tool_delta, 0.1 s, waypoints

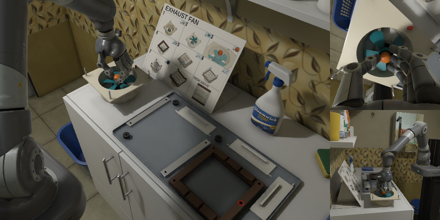R -208 723 920, 7 100 -3, 94 -7 -33, 25, tips 0 -23 175, 30 18 177, 0 25 179, -30 19 177. Camera 809, -1 71 70, 100 2 0

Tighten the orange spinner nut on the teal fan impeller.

R499501500500495575486t500506498i500500500m500492498r500501500
